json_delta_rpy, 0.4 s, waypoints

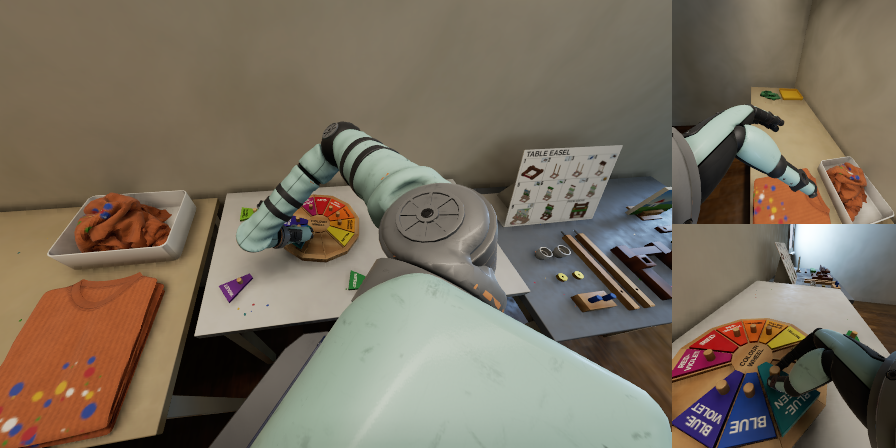R 369 -358 65, 37 -52 -77, -85 -52 -5, 4, tips 13 26 104, 13 47 106, 6 38 55. L 464 240 559, 59 -52 -61, -63 -77 5, 81, tips 13 10 103, 18 -89 104, 3 -89 105. Base. Head -54 50. Camera 62 -62 633, 34 -52 -78, -81 -58 4

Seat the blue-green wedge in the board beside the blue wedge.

{"right": {"position": {"x": -0.2, "y": -0.2, "z": -4.6}, "rotation": {"roll": 0.2, "pitch": -0.1, "yaw": -0.1}, "grip": 0.01, "thumb": {"thumb_x": 1.1, "thumb_y": 7.2, "thumb_z": -2.0}, "index": {"index_x": 1.1, "index_y": -6.8, "index_z": -2.5}, "middle": {"middle_x": 0.0, "middle_y": -0.5, "middle_z": 0.2}}, "left": {"position": {"x": -0.4, "y": -0.2, "z": 0.2}}, "base": {"forward": 0.1, "left": 0.0, "turn_left": 0.0}, "head": {"pan": 0.1, "tilt": 0.0}}
